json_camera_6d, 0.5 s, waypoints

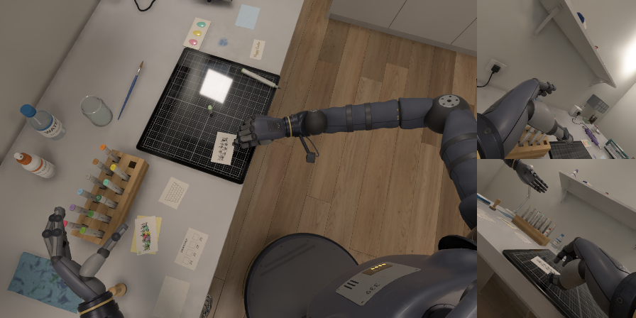R 7 -43 906, -71 31 63, -69 -14 -71, 12, tips 15 28 125, 15 66 125, 6 44 74, -10 40 66, -22 39 60. L -281 120 583, 20 -89 40, 93 30 21, 96, tips 15 12 123, 21 -106 124, 4 -106 125, -13 -107 122, -28 -104 102. Camera 881, 2 -32 -95
{"right": {"position": [0.007, -0.043, 0.906], "rotation": [0.134, 0.939, -0.318, -0.689, -0.142, -0.711], "gripper": 0.012, "thumb": [0.015, 0.028, 0.125], "index": [0.015, 0.066, 0.125], "middle": [0.006, 0.044, 0.074], "ring": [-0.010, 0.040, 0.066], "little": [-0.022, 0.039, 0.060]}, "left": {"position": [-0.281, 0.120, 0.583], "rotation": [0.304, -0.332, -0.893, 0.931, 0.301, 0.206], "gripper": 0.096, "thumb": [0.015, 0.012, 0.123], "index": [0.021, -0.106, 0.124], "middle": [0.004, -0.106, 0.125], "ring": [-0.013, -0.107, 0.122], "little": [-0.028, -0.104, 0.102]}}

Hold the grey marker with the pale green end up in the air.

{"right": {"position": [0.007, -0.050, 0.890], "rotation": [0.135, 0.938, -0.318, -0.690, -0.142, -0.710], "gripper": 0.012, "thumb": [0.015, 0.028, 0.125], "index": [0.015, 0.065, 0.125], "middle": [0.006, 0.043, 0.074], "ring": [-0.010, 0.040, 0.066], "little": [-0.021, 0.039, 0.060]}, "left": {"position": [-0.281, 0.114, 0.568], "rotation": [0.305, -0.332, -0.893, 0.931, 0.301, 0.206], "gripper": 0.096, "thumb": [0.015, 0.012, 0.123], "index": [0.021, -0.106, 0.124], "middle": [0.004, -0.106, 0.125], "ring": [-0.013, -0.107, 0.122], "little": [-0.028, -0.104, 0.102]}}
